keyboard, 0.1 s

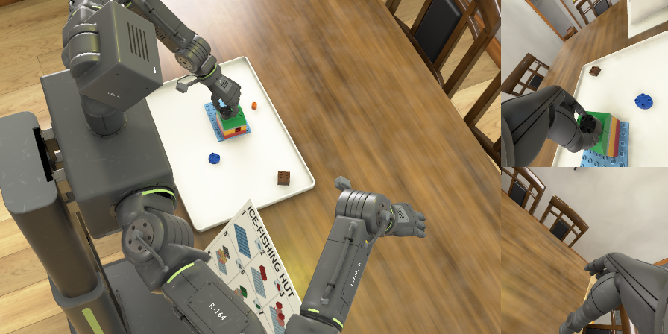R 300 1181 523, 0 100 0, 93 0 36, 81, tips 13 -10 103, 18 89 104, 3 90 105, -11 90 102, -24 88 86. L -13 1520 1005, 0 100 1, -90 0 44, 16, tips 12 -18 104, 12 -58 105, 6 -37 53, -8 -35 47, -18 -35 43. Base. Camera 2377, 3 88 48, 100 -3 0

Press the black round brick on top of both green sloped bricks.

L> x15
